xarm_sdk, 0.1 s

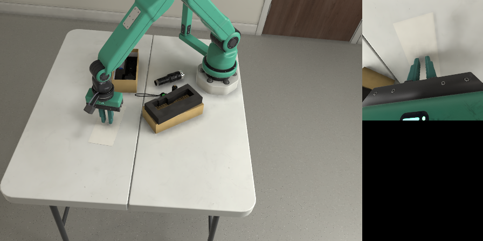R 476 -83 27, 0 0 -100, 63 -77 0, 15. Camera 860 618 920, -49 -45 -75, -73 68 7
arm.set_servo_cartesian([475.8, -83.1, 26.5, 180.0, 0.0, 39.2])
arm.set_gripper_position(114)

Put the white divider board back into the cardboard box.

arm.set_servo_cartesian([474.4, -82.8, 23.5, 180.1, 0.0, 39.2])
arm.set_gripper_position(423)
